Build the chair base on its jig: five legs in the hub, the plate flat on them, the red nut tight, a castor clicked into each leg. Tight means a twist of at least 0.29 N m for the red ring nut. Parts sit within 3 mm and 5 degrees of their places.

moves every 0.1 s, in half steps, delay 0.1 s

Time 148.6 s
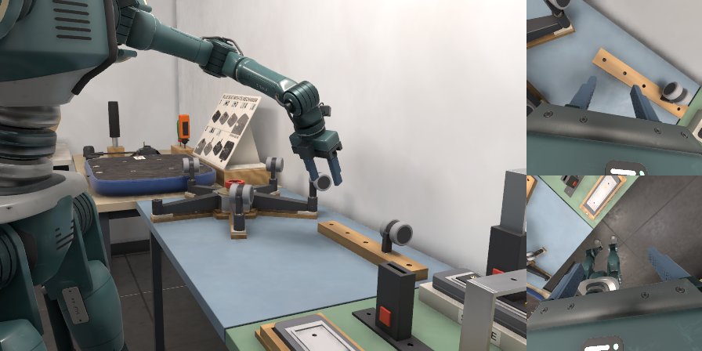C511 R484461387500600500487500401110e430420337 L544559525534589530566501424059e476487560

L574502414498526498500
L574502414498524500500
L572504416498524500500
L567520421500524500500
L562538426500522500500
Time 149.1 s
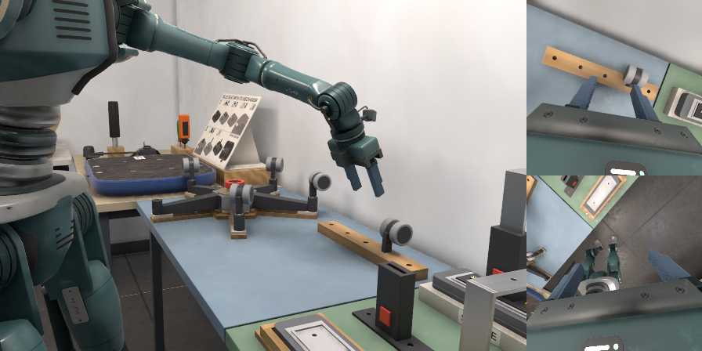C511 R484461387500600500487500401110e430420337 L564560502539590521546500411059e489491539

L539560452498514500500
L517568479
L504546497
L500518502
hold
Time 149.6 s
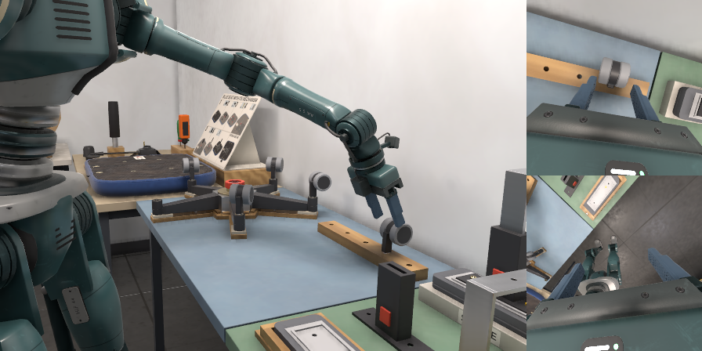C511 R484461387500600500488500401110e430420337 L570572495541590518541499409059e491497528

hold
L511526508502504500500
L522550515502508500500
L520554513500506502500
L515540508
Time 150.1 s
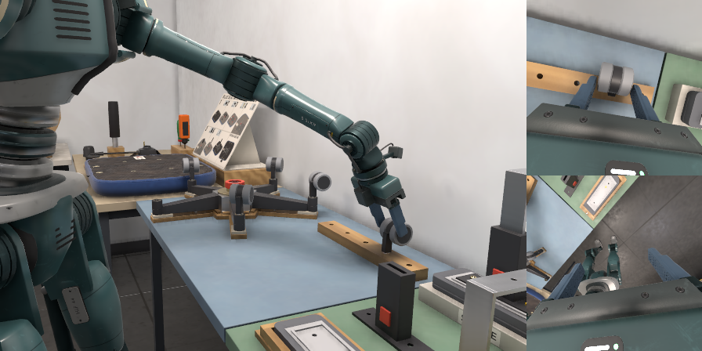C511 R485461387500600500487500401110e430420337 L573580497541590517537500407059e491500523

L509522505
hold
hold
L500500498500500498460
L500500500500500500460
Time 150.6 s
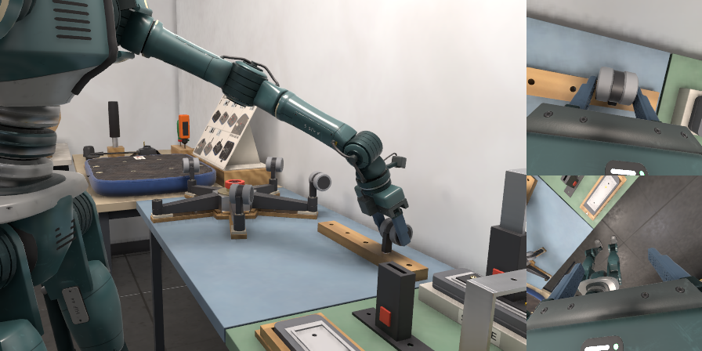C511 R484461387500600500488500401110e430420337 L575582498541590517537500407059e491502520

L500500500500500500460
L500500500500500500490
L500496500500500500490
L502474500500500500490
L504450499
